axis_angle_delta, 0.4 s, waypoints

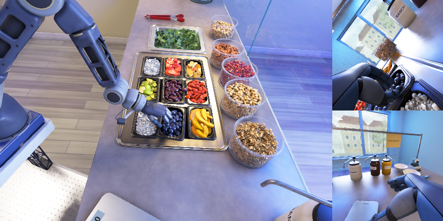R 590 -146 315, 40 63 -67, 88 -47 9, 81, tips 13 -10 103, 18 89 104, 3 90 105, -11 90 102. L 705 351 26, 36 9 -93, -92 -16 -37, 13, tips 12 -28 104, 17 -53 106, 3 -54 105, -11 -54 102. Camera 833 -93 627, -17 64 -75, 94 33 6

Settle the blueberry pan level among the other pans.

right position: 0.0 0.0 0.0; rotation: 0.06 -1.00 0.03 0.1
left position: 0.2 0.1 -0.2; rotation: 0.73 0.68 0.11 0.4; gripper: 2.0; thumb: 0.1 0.7 0.2; index: 0.0 0.0 0.0; middle: 0.0 -0.1 0.1; ring: 0.0 0.0 0.0
